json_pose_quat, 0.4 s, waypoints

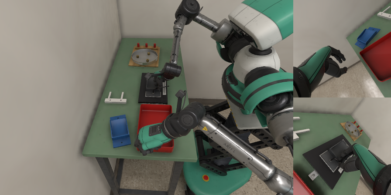R 443 -82 71, 2 -4 -100, 35 -93 4, 0, tips 15 38 124, 24 54 125, 6 53 126, -10 43 56, -22 41 51. L 464 332 169, 0 1 -100, -100 1 0, 21, tips 15 -29 124, 24 -65 125, 6 -64 125, -10 -40 66, -22 -39 60. Base. Camera 448 622 695, 6 -70 -71, -100 -7 -2
{"right": {"position": [0.443, -0.082, 0.071], "rotation": [0.020, 0.983, 0.180, 0.006], "gripper": 0.000, "thumb": [0.015, 0.038, 0.124], "index": [0.024, 0.054, 0.125], "middle": [0.006, 0.053, 0.126], "ring": [-0.010, 0.043, 0.056], "little": [-0.022, 0.041, 0.051]}, "left": {"position": [0.464, 0.332, 0.169], "rotation": [0.001, -0.704, 0.710, 0.002], "gripper": 0.021, "thumb": [0.015, -0.029, 0.124], "index": [0.024, -0.065, 0.125], "middle": [0.006, -0.064, 0.125], "ring": [-0.010, -0.040, 0.066], "little": [-0.022, -0.039, 0.060]}, "base": [0.000, 0.000, 0.000]}

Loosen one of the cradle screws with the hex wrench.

{"right": {"position": [0.449, -0.090, 0.071], "rotation": [0.019, 0.938, 0.345, 0.015], "thumb": [0.017, 0.054, 0.119], "index": [0.022, 0.046, 0.123], "middle": [0.006, 0.045, 0.121]}, "left": {"index": [0.024, -0.064, 0.125], "middle": [0.006, -0.065, 0.125]}}
